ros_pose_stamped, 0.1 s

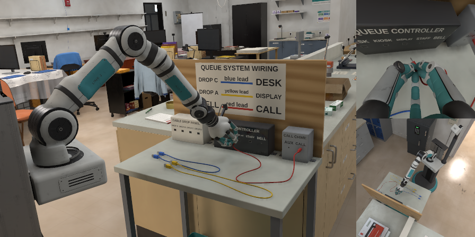R 804 42 951, 69 -1 -72, -48 -76 -44, 9, tips 0 -12 147, 12 -4 147, 8 10 147, -8 10 147, -12 -4 147. Base. Camera -148 -998 1467, 52 81 -28, 82 -56 -7
pose: {position: {x: 0.8039, y: 0.0416, z: 0.9514}, orientation: {x: -0.871, y: 0.322, z: -0.351, w: 0.122}}
gripper: {position: 0.0086}
thumb: {thumb_x: 0.0000, thumb_y: -0.0120, thumb_z: 0.1467}
index: {index_x: 0.0123, index_y: -0.0041, index_z: 0.1469}
middle: {middle_x: 0.0077, middle_y: 0.0096, middle_z: 0.1468}
ring: {ring_x: -0.0080, ring_y: 0.0097, ring_z: 0.1469}
little: {little_x: -0.0122, little_y: -0.0042, little_z: 0.1470}
base: {forward: 0.0000, left: 0.0000, turn_left: 0.000}

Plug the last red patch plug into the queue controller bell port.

pose: {position: {x: 0.8167, y: 0.0153, z: 0.9465}, orientation: {x: -0.836, y: 0.352, z: -0.412, w: 0.088}}
gripper: {position: 0.0000}
thumb: {thumb_x: 0.0000, thumb_y: -0.0123, thumb_z: 0.1467}
index: {index_x: 0.0114, index_y: -0.0038, index_z: 0.1471}
middle: {middle_x: -0.0040, middle_y: 0.0074, middle_z: 0.1420}
ring: {ring_x: 0.0040, ring_y: 0.0066, ring_z: 0.1417}
little: {little_x: -0.0112, little_y: -0.0036, little_z: 0.1469}
